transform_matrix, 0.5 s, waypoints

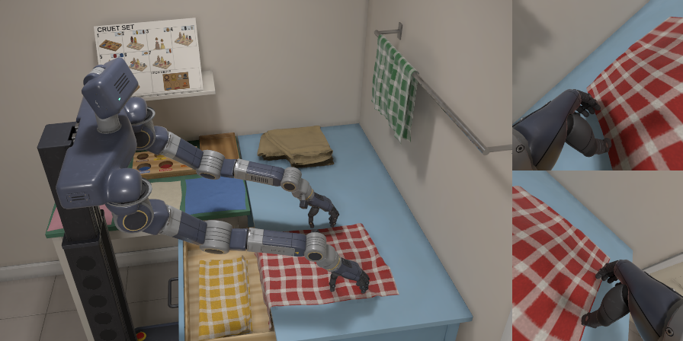R 702 -202 825, 0 0 -100, 100 3 0, 77, tips 15 0 125, 21 89 126, 4 95 125, -12 96 122, -28 87 109. L 698 114 825, 0 0 -100, -100 4 0, 59, tips 15 -10 124, 21 -83 126, 4 -84 125, -12 -84 122, -28 -86 109. Base. Camera 304 -1352 2117, 9 82 -57, 99 -14 -4
right matrix: -0.029 1.000 -0.005 0.702 1.000 0.029 -0.002 -0.202 -0.002 -0.005 -1.000 0.825; gripper: 0.077; thumb: 0.015 0.000 0.125; index: 0.021 0.089 0.126; middle: 0.004 0.095 0.125; ring: -0.012 0.096 0.122; little: -0.028 0.087 0.109
left matrix: -0.042 -0.999 0.000 0.698 -0.999 0.042 -0.004 0.114 0.004 0.000 -1.000 0.825; gripper: 0.059; thumb: 0.015 -0.010 0.124; index: 0.021 -0.083 0.126; middle: 0.004 -0.084 0.125; ring: -0.012 -0.084 0.122; little: -0.028 -0.086 0.109
base: 0.000 0.000 0.000

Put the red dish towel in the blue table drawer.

right matrix: -0.029 1.000 -0.004 0.700 1.000 0.029 -0.002 -0.203 -0.002 -0.004 -1.000 0.811; gripper: 0.060; thumb: 0.015 0.008 0.125; index: 0.021 0.083 0.126; middle: 0.004 0.084 0.125; ring: -0.012 0.084 0.122; little: -0.028 0.086 0.109
left matrix: -0.042 -0.999 0.001 0.706 -0.999 0.042 -0.004 0.113 0.004 -0.002 -1.000 0.812; middle: 0.005 -0.083 0.125; little: -0.027 -0.085 0.109
